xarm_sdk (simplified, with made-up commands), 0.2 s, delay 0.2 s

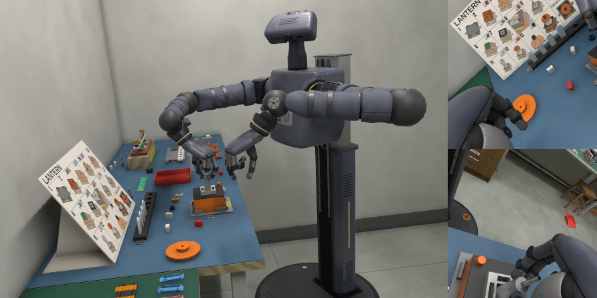R 461 32 120, 1 -1 -100, -76 65 -2, 13, tips 14 34 123, 24 62 125, 6 61 124, -10 40 60, -21 40 54. L 451 291 192, 1 -1 -100, -91 42 -1, 15, tips 15 -26 125, 15 -68 125, 6 -43 74, -10 -40 66, -21 -39 60. Base. Camera 904 1241 555, -38 -89 -26, -91 41 -9
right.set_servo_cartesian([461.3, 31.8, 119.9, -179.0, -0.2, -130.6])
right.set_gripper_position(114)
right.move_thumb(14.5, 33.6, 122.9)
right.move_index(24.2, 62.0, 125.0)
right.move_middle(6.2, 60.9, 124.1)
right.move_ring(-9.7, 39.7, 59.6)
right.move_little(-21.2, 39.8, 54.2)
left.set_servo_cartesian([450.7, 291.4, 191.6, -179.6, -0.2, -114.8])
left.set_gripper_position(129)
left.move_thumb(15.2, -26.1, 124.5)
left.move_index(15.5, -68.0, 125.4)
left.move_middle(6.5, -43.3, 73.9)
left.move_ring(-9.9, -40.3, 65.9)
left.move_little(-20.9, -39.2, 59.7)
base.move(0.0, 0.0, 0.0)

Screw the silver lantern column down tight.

right.set_servo_cartesian([459.7, 31.5, 119.6, -179.5, 0.7, -176.6])
right.set_gripper_position(0)
right.move_thumb(17.1, 46.9, 118.9)
right.move_index(22.8, 53.8, 121.9)
right.move_middle(6.2, 55.5, 121.8)
right.move_ring(-9.7, 40.6, 57.6)
right.move_little(-21.1, 41.6, 50.9)
left.set_servo_cartesian([450.3, 291.2, 191.2, -179.6, -0.1, -114.8])
left.set_gripper_position(127)
left.move_thumb(15.2, -26.1, 124.3)
left.move_index(15.3, -67.0, 125.4)
left.move_middle(6.4, -43.4, 73.8)
left.move_ring(-9.9, -40.7, 65.4)
left.move_little(-20.7, -39.2, 59.8)
